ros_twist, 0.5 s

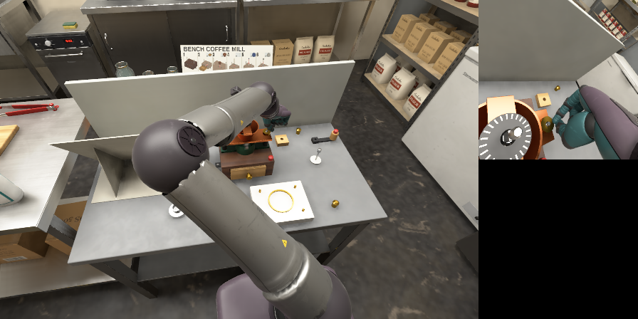R 595 -62 933, 0 -2 -100, 71 -70 1, 0, tips 10 47 118, 17 51 122, 7 45 63, -10 43 56, -22 42 51. Base. Head -9 50. Camera 18 142 1483, 63 -10 -77, -15 -99 0

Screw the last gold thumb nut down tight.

twist: {linear: {x: 0.000, y: 0.000, z: 0.000}, angular: {x: 0.00, y: 0.00, z: 0.00}}
gripper: {position: 0.019}
thumb: {thumb_x: -0.007, thumb_y: -0.088, thumb_z: 0.022}
index: {index_x: -0.009, index_y: 0.089, index_z: 0.030}
middle: {middle_x: 0.000, middle_y: 0.000, middle_z: 0.014}
ring: {ring_x: 0.001, ring_y: -0.007, ring_z: 0.012}
little: {little_x: 0.001, little_y: -0.002, little_z: 0.010}
cmd_vel: {linear: {x: 0.000, y: 0.000}, angular: {z: -0.002}}
head: {pan: 0.00, tilt: 0.00}
